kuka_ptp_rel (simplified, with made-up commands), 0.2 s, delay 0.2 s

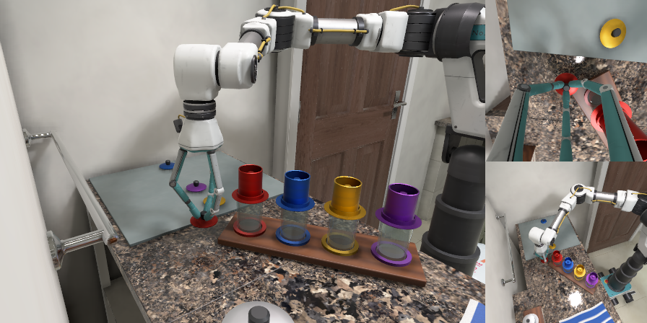R joints 93 37 -105 82 94 -78 -111, 670 -243 977, 0 0 -100, -91 42 0, 12, tips 0 -11 199, 11 7 199, -11 6 199. Torso joints 447. Base. Camera 942 273 1310, -55 -76 -35, -81 58 1

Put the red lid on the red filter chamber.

PTP_REL {A1 3.51, A2 1.14, A3 1.15, A4 2.98, A5 1.99, A6 -3.32, A7 1.75}
GRIP(0.0)
